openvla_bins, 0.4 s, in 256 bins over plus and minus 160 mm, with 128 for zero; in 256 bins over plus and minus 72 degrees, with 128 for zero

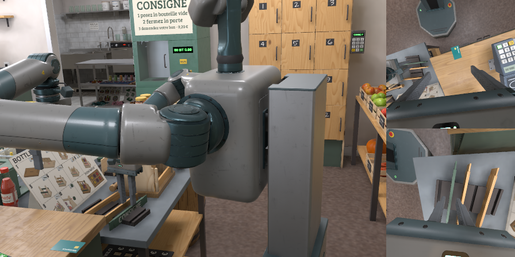R -247 275 1460, 5 96 27, -89 -8 44, 34. L -391 81 1105, 5 96 27, -42 27 -87, 128. Base. Camera 724, -5 -96 -28

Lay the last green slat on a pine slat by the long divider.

129 147 133 128 128 128 68 128 128 128 128 128 128 255 128 128 128
